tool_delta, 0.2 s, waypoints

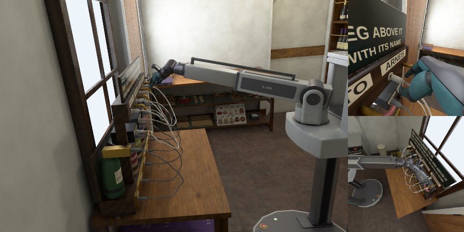R -184 374 1619, -61 78 9, -9 -18 98, 9, tips 15 32 123, 15 76 123, 6 36 84, -9 31 75, -18 32 67. Base. Camera 798, -3 34 94, 100 8 0

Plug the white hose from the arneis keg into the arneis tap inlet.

R497499500500500500509t500492500i500502499m500500502r500500502l500501503
